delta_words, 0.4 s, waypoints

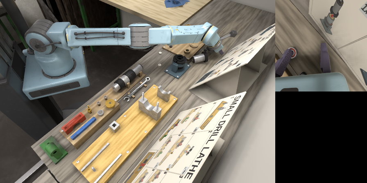R 438 617 757, 65 73 20, 31 -1 -95, 72. Base. Camera 636, -2 78 62, 100 2 0

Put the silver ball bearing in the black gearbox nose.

R left 8 up 4 near 11 tipnear 1 tipleft 4 B500500500
